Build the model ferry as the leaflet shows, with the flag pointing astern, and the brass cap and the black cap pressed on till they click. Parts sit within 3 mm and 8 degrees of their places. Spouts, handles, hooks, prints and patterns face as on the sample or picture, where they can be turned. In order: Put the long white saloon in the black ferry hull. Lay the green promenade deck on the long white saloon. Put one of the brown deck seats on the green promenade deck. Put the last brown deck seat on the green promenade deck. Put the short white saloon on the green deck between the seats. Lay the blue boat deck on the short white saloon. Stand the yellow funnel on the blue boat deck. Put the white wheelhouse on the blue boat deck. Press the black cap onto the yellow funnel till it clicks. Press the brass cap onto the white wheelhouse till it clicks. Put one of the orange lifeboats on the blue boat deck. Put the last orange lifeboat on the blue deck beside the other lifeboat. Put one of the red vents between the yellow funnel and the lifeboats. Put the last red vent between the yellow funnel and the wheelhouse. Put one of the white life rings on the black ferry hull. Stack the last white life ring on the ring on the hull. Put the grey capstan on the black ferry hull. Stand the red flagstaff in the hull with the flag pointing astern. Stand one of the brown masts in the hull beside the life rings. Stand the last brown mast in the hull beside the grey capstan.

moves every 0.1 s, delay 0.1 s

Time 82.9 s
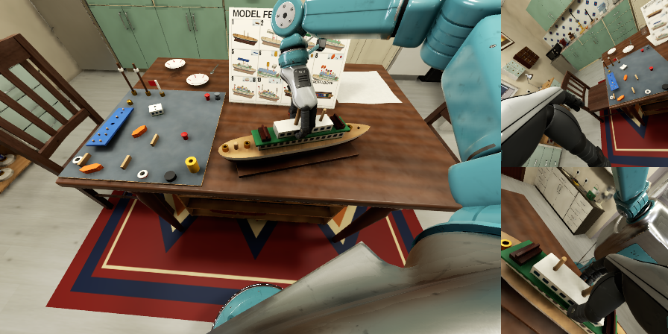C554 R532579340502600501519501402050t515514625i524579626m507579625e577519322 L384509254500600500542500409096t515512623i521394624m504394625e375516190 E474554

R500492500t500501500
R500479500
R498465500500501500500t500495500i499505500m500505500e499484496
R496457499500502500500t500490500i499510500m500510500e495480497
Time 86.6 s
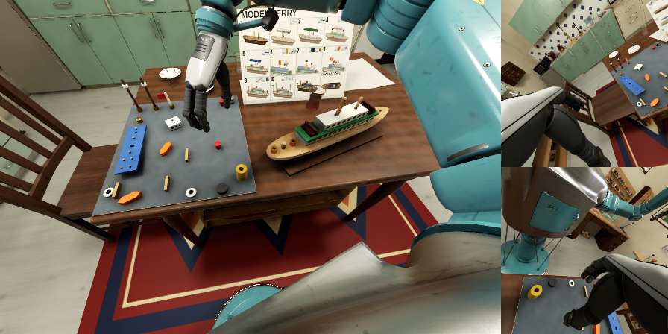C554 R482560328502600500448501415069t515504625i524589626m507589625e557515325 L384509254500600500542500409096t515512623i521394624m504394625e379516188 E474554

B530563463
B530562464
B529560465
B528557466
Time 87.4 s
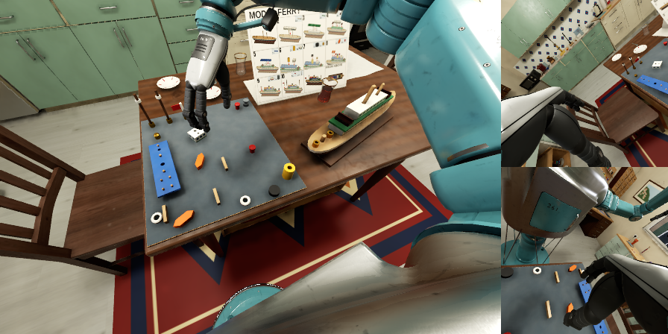C554 R482560328502600500448501415069t515504625i524589626m507589625e555515324 L384509254500600500542500409096t515512623i521394624m504394625e375516190 E474554

B516535479
B513528483
B510522488
B507515492
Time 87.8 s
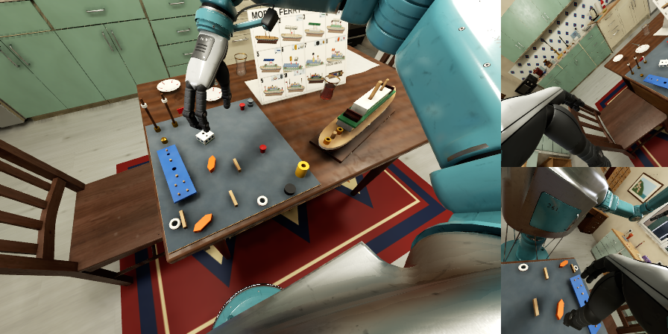C554 R482560328502600500448501415069t515504625i524589626m507589625e556515324 L384509254500600500542500409096t515512623i521394624m504394625e376516189 E474554

B503508495
hold
hold
hold
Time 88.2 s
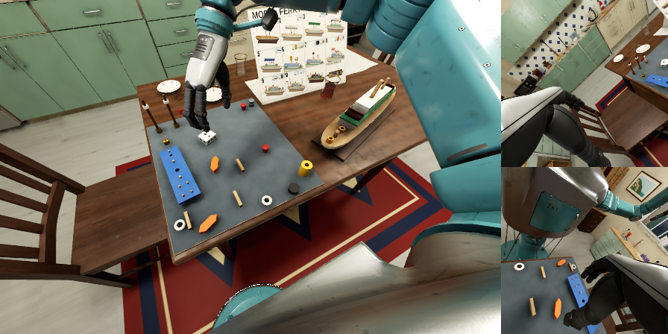C554 R481560328502600500448501415069t515504625i524589626m507589625e555515324 L384509254500600500542500409096t515512623i521394624m504394625e374516190 E474554

hold
hold
hold
R488512497499505499500
R474525494499511499500
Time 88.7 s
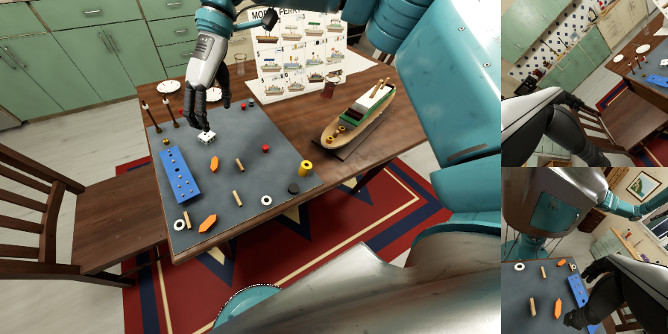C554 R480562328503600499446501416069t515504625i524589626m507589625e554515324 L384509254500600500542500409096t515512623i521394624m504394625e374516190 E474554

R464535492498515499500
R460538491498517498500e476513500
R458540491498518498500e471514499
R457540491498518499500e471514497
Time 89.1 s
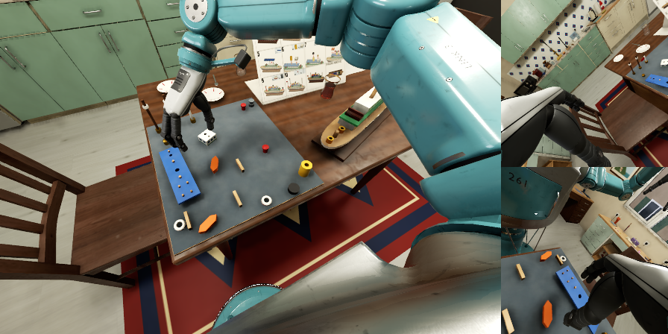C554 R466575324505600496430501428069t515504625i524589626m507589625e547520325 L384509254500600500542500409096t515512623i521394624m504394625e374516190 E474554

R460538491498517499500
R466534492498515499500
R475529494499511499500
R484523497500506500500e490518498
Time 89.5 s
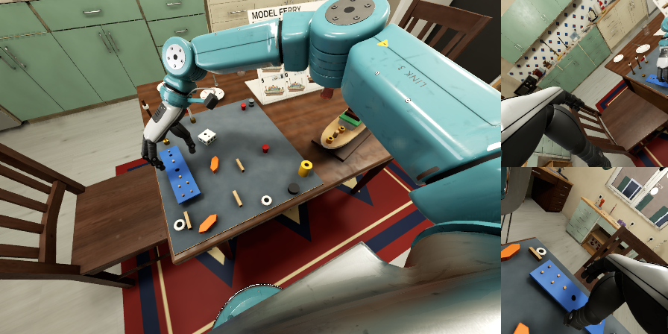C554 R450591321506599491415500447069t515504625i524589626m507589625e533528323 L384509254500600500542500409096t515512623i521394624m504394625e375516190 E474554

R493513499500503501500e498513500
Re501506501
R500500500
hold
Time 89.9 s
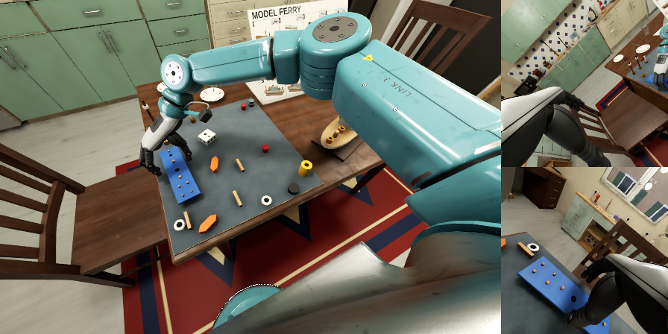C554 R448595321505599491414500449069t515504625i524589626m507589625e532531323 L384509254500600500542500409096t515512623i521394624m504394625e374516190 E474554

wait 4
R501500500
hold
hold
hold
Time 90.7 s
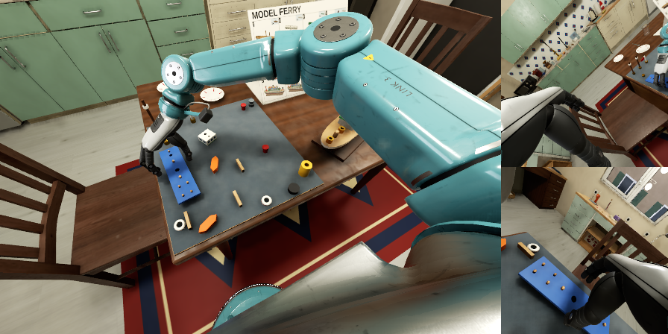C554 R449595320505599491414500449069t515504625i524589626m507589625e532531323 L384509254500600500542500409096t515512623i521394624m504394625e375516190 E474554

R500506501
R500511501
R500513500
R500512500t500501500i500498500m500497500
R500511500t500503500i500496500m500495500
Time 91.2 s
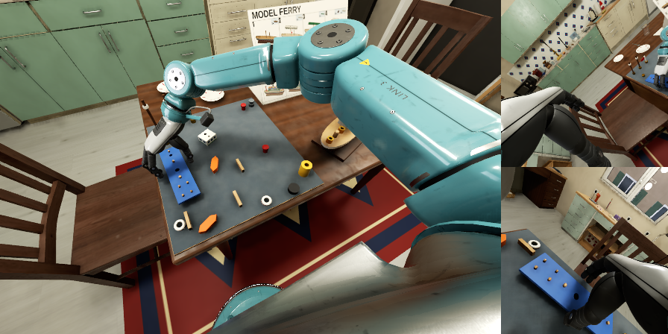C554 R449599321505599491414500449069t515504625i524589626m507589625e532534323 L384509254500600500542500409096t515512623i521394624m504394625e375516190 E474554

R500509500
R500505500t500503500i500496500m500495500
R500502500t500503500i500496500m500495500
Rt500503500i500496500m500495500
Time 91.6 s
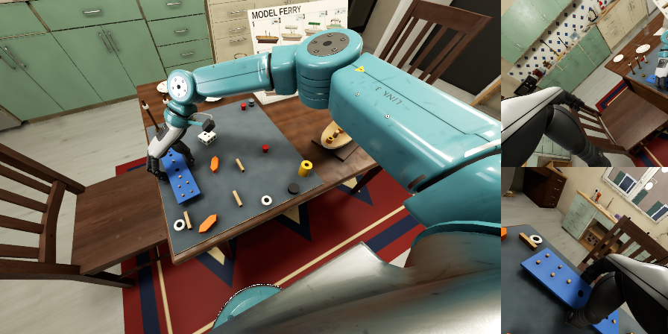C554 R449602321505599491414500449061t515507625i524584626m507583625e532536323 L384509254500600500542500409096t515512623i521394624m504394625e375516190 E474554

Rt500503500i500495500m500495500
Rt500503500i500495500m500495500
Rt500499500i500495500m500500499
Rt500505499i500498499m500497499
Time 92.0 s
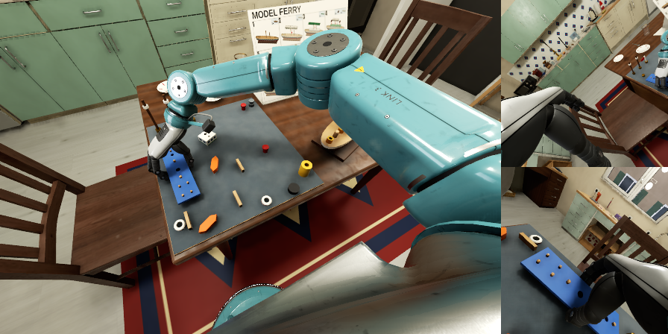C554 R449602321505599491414500449056t515508625i524579626m506579626e532536323 L384509254500600500542500409096t515512623i521394624m504394625e375516190 E474554

Rt501519498i499493499m500492498
Rt502532495i499488498m499486497
Rt502534494i499485498m499484496
Rt502534493i499482497m499482495
R500497500m500481495
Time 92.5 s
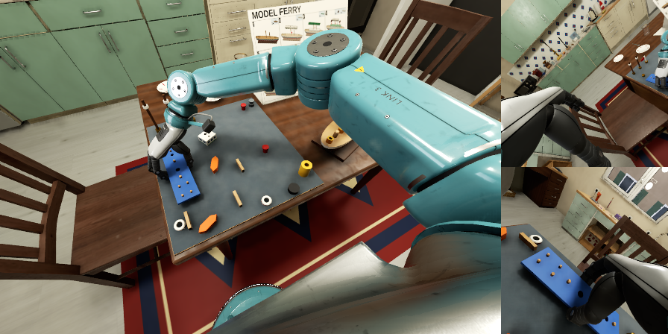C554 R449602321505599491414500449052t516511624i524579625m506578625e532536323 L384509254500600500542500409096t515512623i521394624m504394625e375516190 E474554

R500493500m500482495
R500488500
R500485500
R500484500
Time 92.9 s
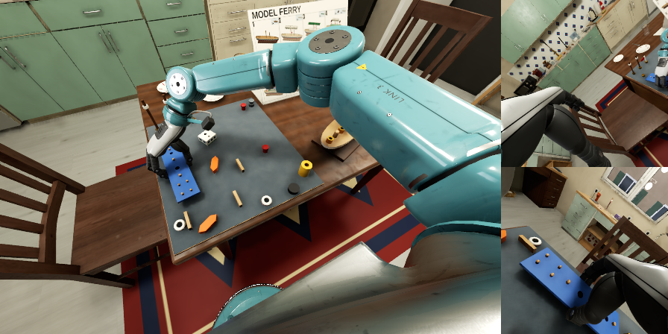C554 R449599321505599491414500449052t515511625i524578625m507577625e532534323 L384509254500600500542500409096t515512623i521394624m504394625e375516190 E474554

R500485500
R500489500e500488499
Re499492499
R500498500
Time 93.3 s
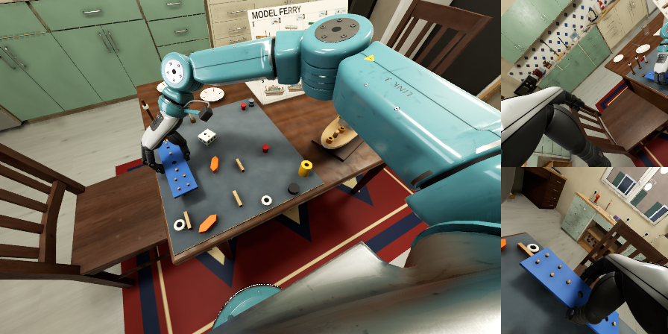C554 R449593321505599491414500449052t515511625i524578625m507577625e532530323 L384509254500600500542500409096t515512623i521394624m504394625e375516190 E474554

R500500500
hold
hold
R517495506501504499500
R534490512501509499500
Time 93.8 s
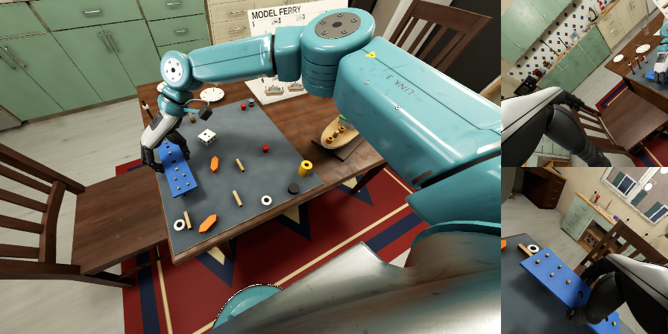C554 R449593321505599491414500449052t515511625i524578625m507577625e535529324 L384509254500600500542500409096t515512623i521394624m504394625e375516190 E474554

R547486516501513500500
R550485517501514500500e556481505
R551485518501514500500e556481500
R551485518501514500500e554482495
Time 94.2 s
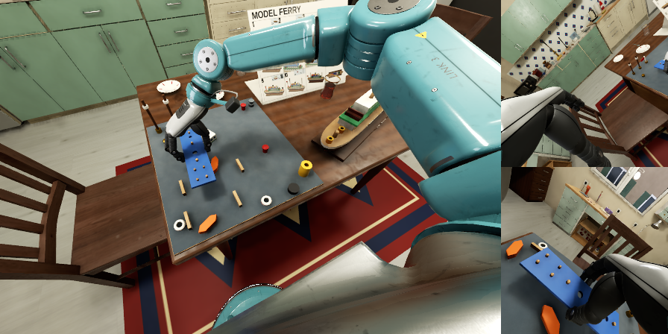C554 R465588326504600492407501464052t515511625i524578625m507577625e552523326 L384509254500600500542500409096t515512623i521394624m504394625e374516190 E474554

R552485518501514500500e553485491
R551485518501513499500e551489488
R551486518501513499500e550493485
R551486518500514499500e549496483
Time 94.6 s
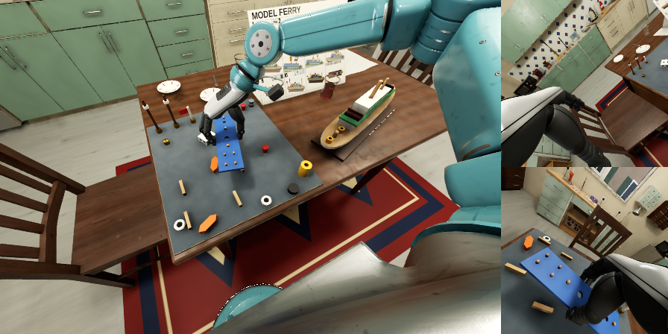C554 R490581335502600493401501485052t515511625i524578625m507577625e580517321 L384509254500600500542500409096t515512623i521394624m504394625e374516190 E474554

R551484518501514499500e547499479
R551485518501514499500e543502478
R551485518501514499500e541505476
R551485517501514499500e539512476
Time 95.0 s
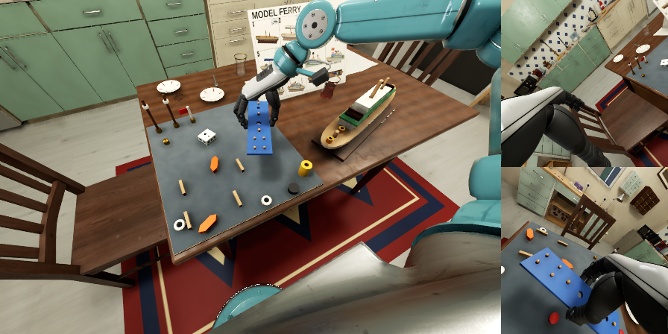C554 R511575342501600494400502506052t515511625i524578625m507577625e599517311 L384509254500600500542500409096t515512623i521394624m504394625e375516190 E474554

R551486518501514499500
R551485519501514499500
R551485518501514499500
R551485518501514500500
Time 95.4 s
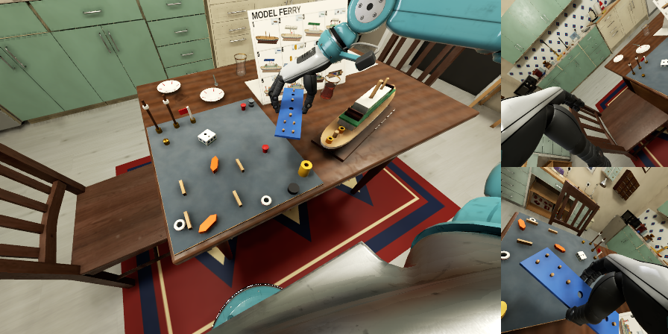C554 R530570348501600495403502524052t515511625i524578625m507577625e609523304 L384509254500600500542500409096t515512623i521394624m504394625e374516190 E474554

R551485518501513500500
R551485518501513499500
R551485518501514499500
R551485518501514499500
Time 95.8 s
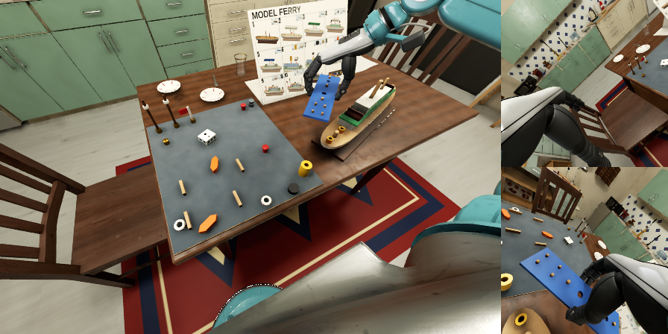C554 R554563356500600497410501544052t515511625i524578625m507577625e619530293 L384509254500600500542500409096t515512623i521394624m504394625e374516190 E474554

R551485518501514499500
R550485518501514499500t503535492
R550485518501514499500
R550487518502514499500
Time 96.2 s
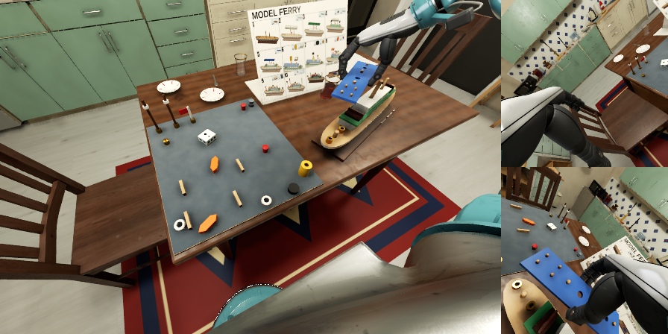C554 R575557364500600498421501562052t516511625i524578625m507577625e621532290 L384509254500600500542500409096t515512623i521394624m504394625e374516190 E474554

R544495516501512499500
R536505513501509499500
R521515508
R508519503
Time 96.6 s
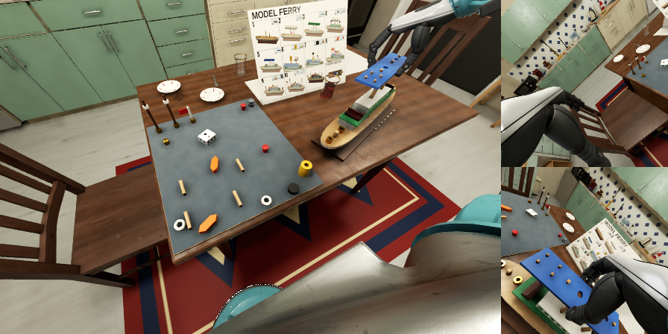C554 R592556369500600499432501573052t516511625i524578625m507577625e622533289 L384509254500600500542500409096t515512623i521394624m504394625e375516190 E474554

R501513500
R500505500
hold
hold
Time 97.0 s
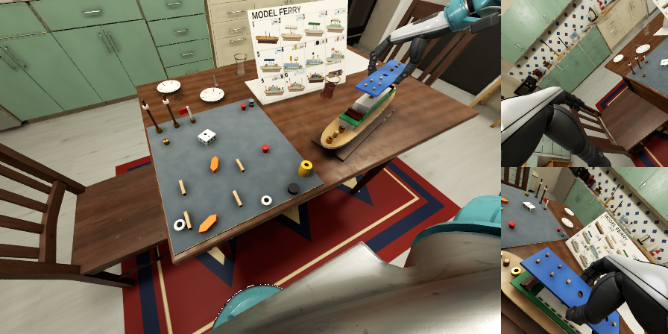C554 R593561370501600500432501573052t516511625i524578625m507577625e622534288 L384509254500600500542500409096t515512623i521394624m504394625e375516190 E474554

hold
R498501500
R498503500500500501500
R499506500
R500507500
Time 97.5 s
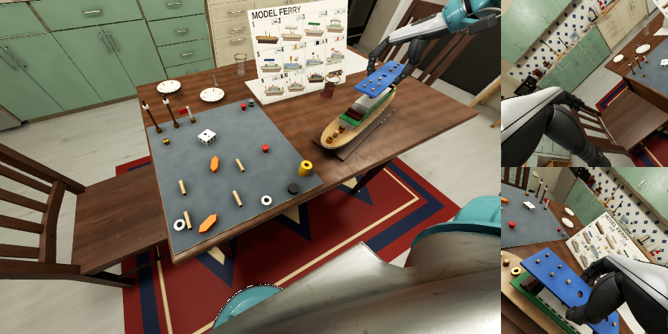C554 R593562370500600500432500573052t516511625i524578625m507577625e623535287 L384509254500600500542500409096t515512623i521394624m504394625e375516190 E474554

R500509500
R500511500
R500514500
R500516500
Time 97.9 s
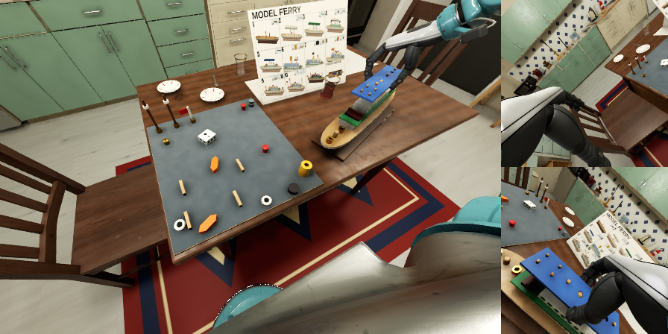C554 R593566370500600500432500573052t516511625i524578625m507577625e623536286 L384509254500600500542500409096t515512623i521394624m504394625e375516190 E474554

R500520500
R500521500
R500518500
R500513500e500505499
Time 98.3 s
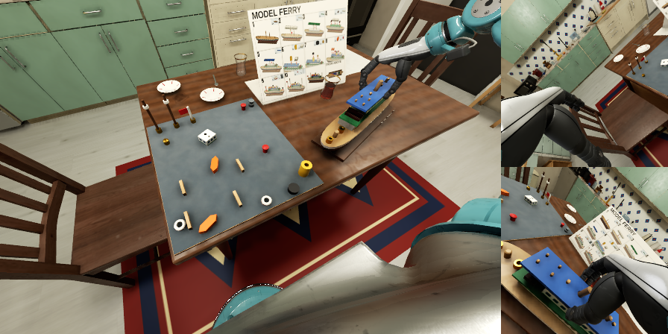C554 R593574370500600500432500573052t516511625i524578625m507577625e624537285 L384509254500600500542500409096t515512623i521394624m504394625e375516190 E474554

R500507500e499504499
Re499502500
hold
hold
